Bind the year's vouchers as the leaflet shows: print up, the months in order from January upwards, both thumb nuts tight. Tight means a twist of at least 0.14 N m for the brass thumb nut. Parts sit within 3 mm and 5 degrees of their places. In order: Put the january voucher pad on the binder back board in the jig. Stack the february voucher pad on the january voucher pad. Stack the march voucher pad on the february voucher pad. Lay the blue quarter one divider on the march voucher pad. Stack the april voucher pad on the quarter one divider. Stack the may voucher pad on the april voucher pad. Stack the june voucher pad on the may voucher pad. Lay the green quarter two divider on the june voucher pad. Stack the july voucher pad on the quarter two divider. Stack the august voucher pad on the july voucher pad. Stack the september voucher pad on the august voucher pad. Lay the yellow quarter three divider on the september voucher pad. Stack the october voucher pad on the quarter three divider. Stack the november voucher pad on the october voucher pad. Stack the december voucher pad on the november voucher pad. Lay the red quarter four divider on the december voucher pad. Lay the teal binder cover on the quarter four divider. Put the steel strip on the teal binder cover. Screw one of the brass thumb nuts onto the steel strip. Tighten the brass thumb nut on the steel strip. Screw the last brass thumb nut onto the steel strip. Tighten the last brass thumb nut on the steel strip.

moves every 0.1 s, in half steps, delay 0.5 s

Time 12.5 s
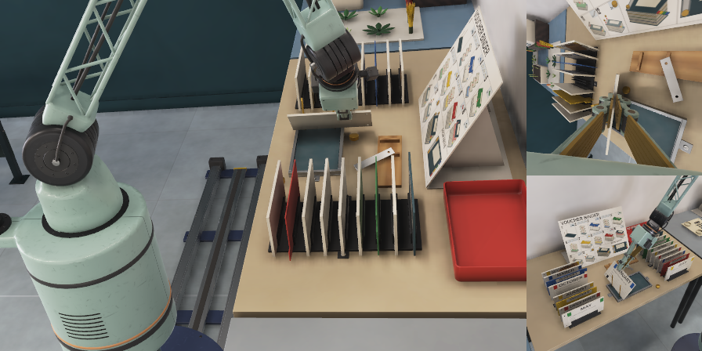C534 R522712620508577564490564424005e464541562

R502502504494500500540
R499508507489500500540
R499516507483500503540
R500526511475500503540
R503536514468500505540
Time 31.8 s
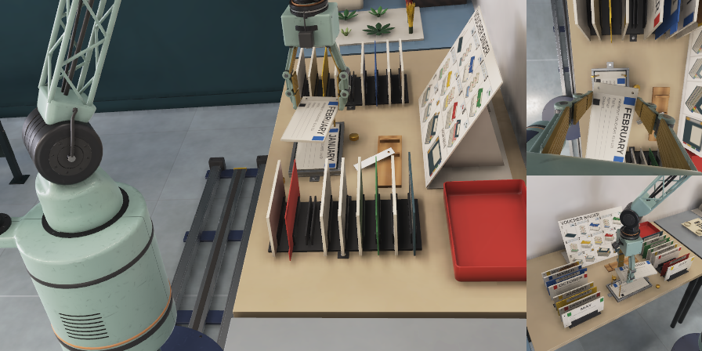C534 R506705628500600500597500474104e439530591

hold
hold
hold
hold
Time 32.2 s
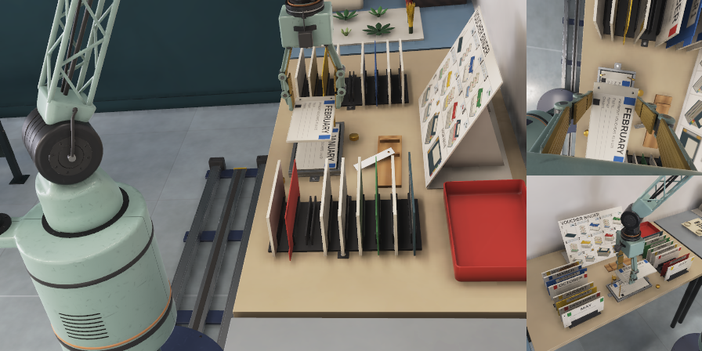C534 R504705628500600500599500486104e438530592

R502500516500498500500
R505500530
R507500537497498500500
R505500532500498500500
R502508521
R502514507
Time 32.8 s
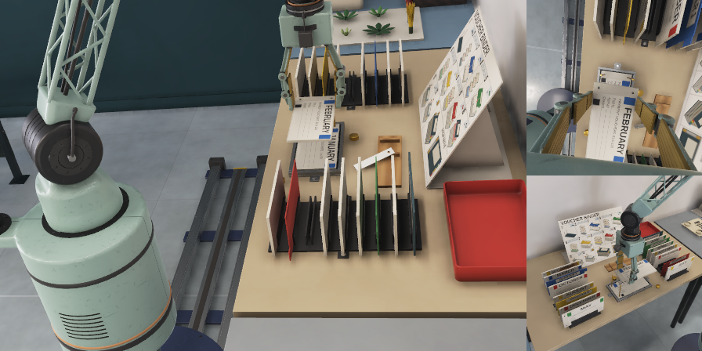C534 R505705628500600500599500486104e438530592

R500520500
R499524499
R500544500
R500564500
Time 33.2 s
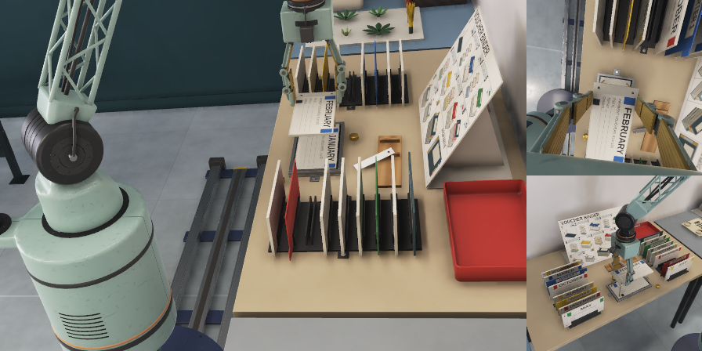C534 R505705635500600499599500487104e439532596

R500578500
R500574500
R500556500
R500538500
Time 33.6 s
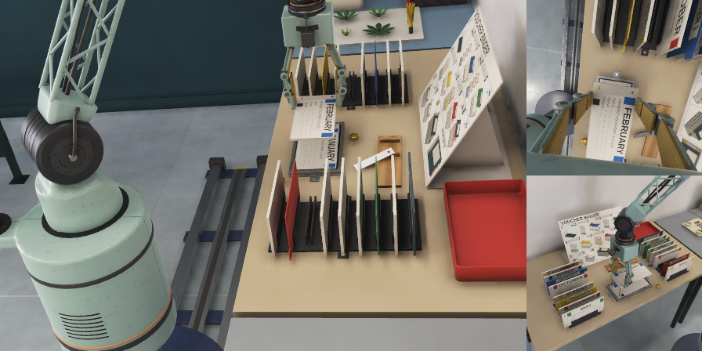C534 R506709636500600501599500488104e442533597

R499516499
hold
hold
R501480501499500501512
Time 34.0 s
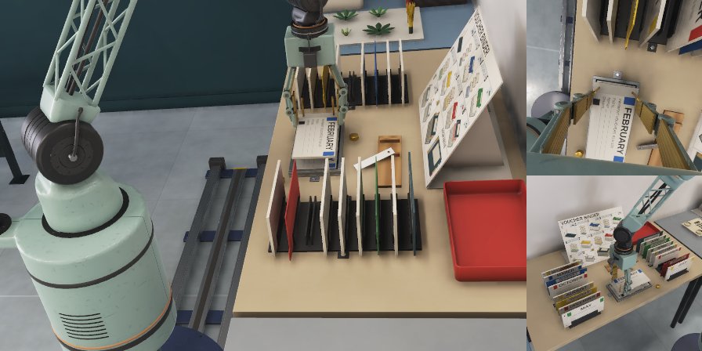C534 R506724636499600500599501488104e451540602

R500462500
R500466500
hold
hold
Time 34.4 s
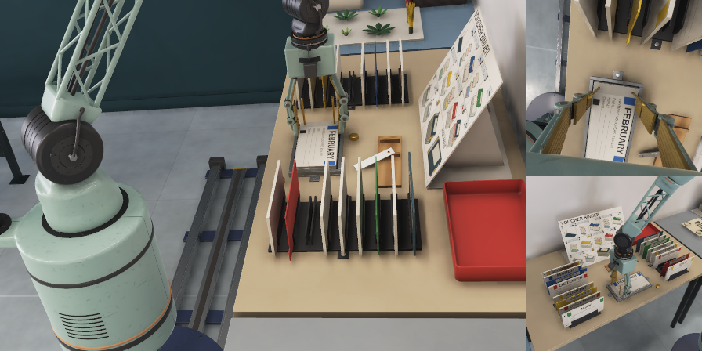C534 R505729636500600500599500488104e453543604

hold
hold
hold
R506476494500500500460
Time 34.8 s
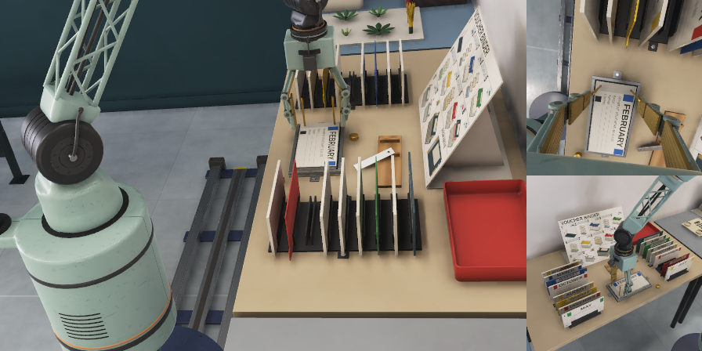C534 R506723636500600500599500488116e450540602

R512448490500500500460
R521412481500502500460
R531396482
R544402498500502500460
R559424525499502501460
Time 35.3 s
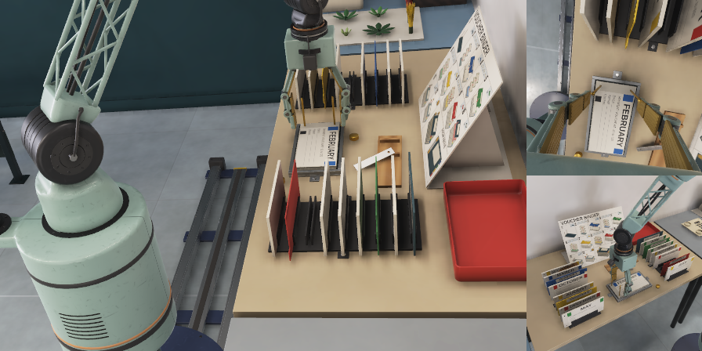C534 R506724636500600500599500488116e450540602

R576460559499500501460
R587484583499500501462
R591500598
R592502601
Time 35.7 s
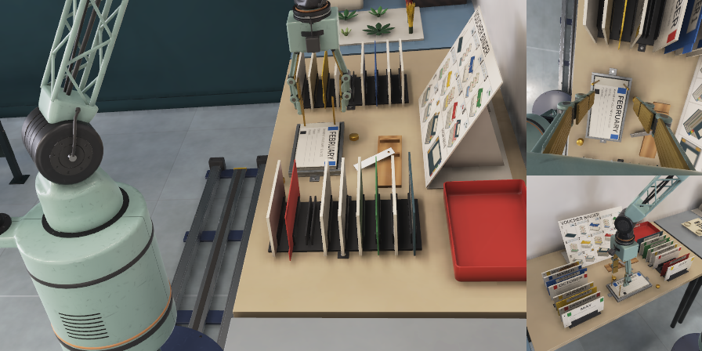C534 R509708633500600500599500487090e443533595

R594502601
R594502601
R592502601
R589506601
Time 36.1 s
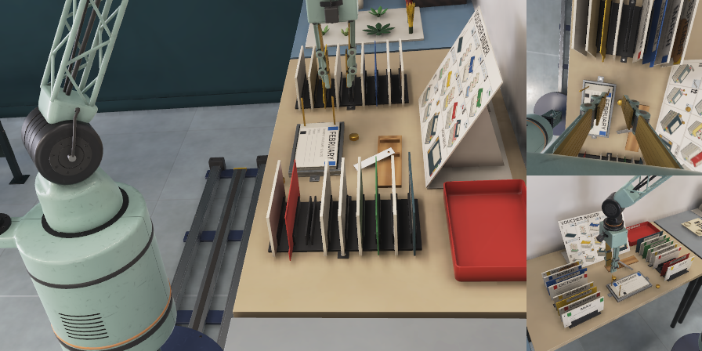C534 R523697643499600500599501486033e446536598

R577516601
R560528602
R542542598
R528548593
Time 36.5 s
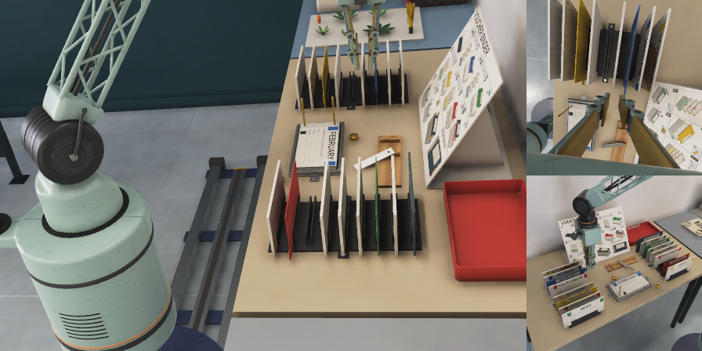C534 R542697663498600499599502486024e459549610

R516546576
R508534555
R505520530
R502508513
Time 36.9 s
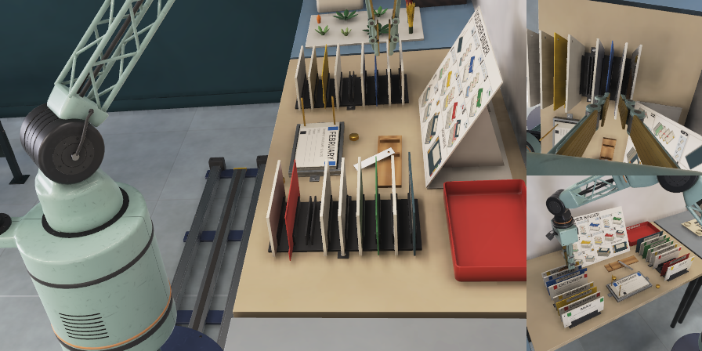C534 R557699683498600499599502486024e470566623

R501502501503500497500
hold
R499502501501500499476
R500498500
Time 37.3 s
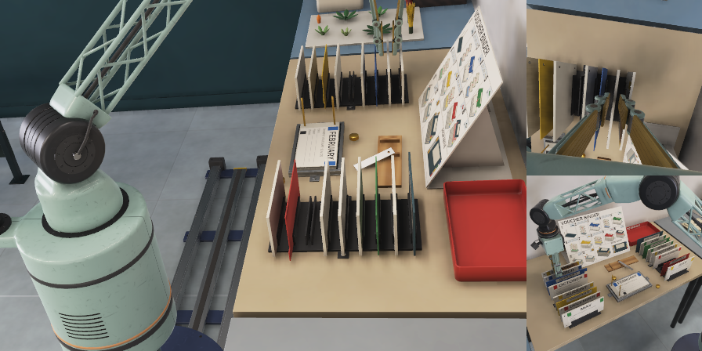C534 R561707698498600499599501486024e475578634

R500498500500500500500
hold
hold
hold
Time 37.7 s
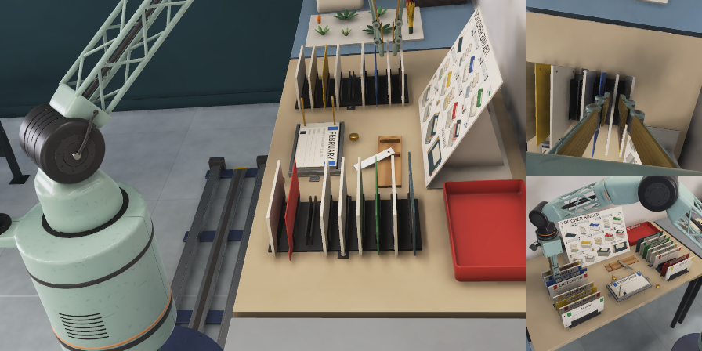C534 R562708700500600500599500486024e475579634

R500496500
R500474497
R498446490
R495410473
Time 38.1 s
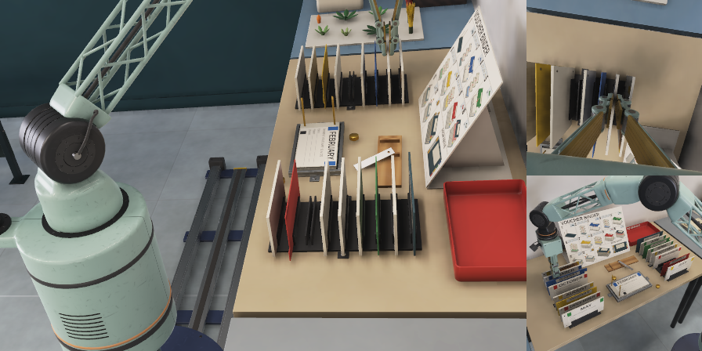C534 R562708700500600500599500486005e475578634

R492392456
R492384448
R490394446499504504500
R483430442499516507500
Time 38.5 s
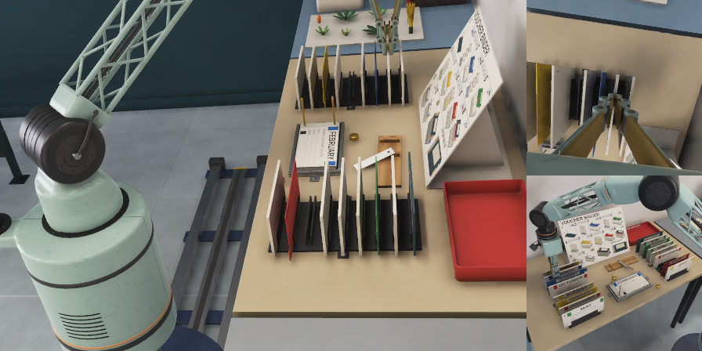C534 R562707700500600500599500486005e474577633

R472466434500530511500
R457494418503546517500
R445502398505560521500
R439506384510570524500
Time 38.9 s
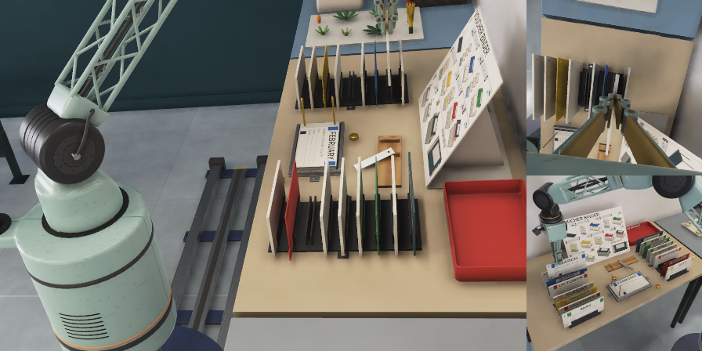C534 R560686692501600501599499486005e468565625

R435506377513574524500
R435506377515576522500
R433506379516576521500
R433506379517574517500
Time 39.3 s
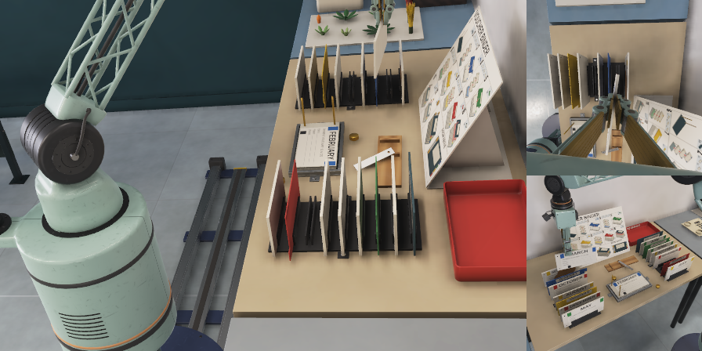C534 R555677679496600503594505467005e464555615

R435506377520574514500
R436506381520572511500
R439510390519568509500
R451528415517552505500
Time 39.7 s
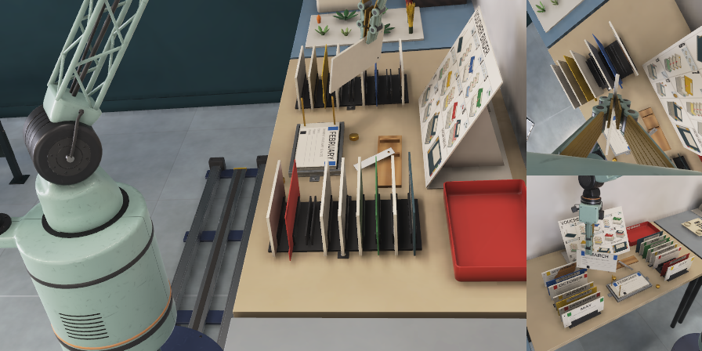C534 R542678655488597519564522427005e457542595

R466552443518536504500
R485582475520518502500
R496600496521508501500
R502598507520502500500
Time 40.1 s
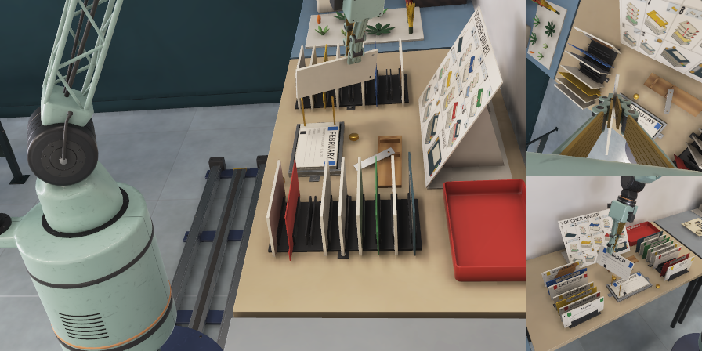C534 R529680630496591540516541410005e444529573

R500582508516500498500
R499558510510500498500
R500544511504500498500
R500526508
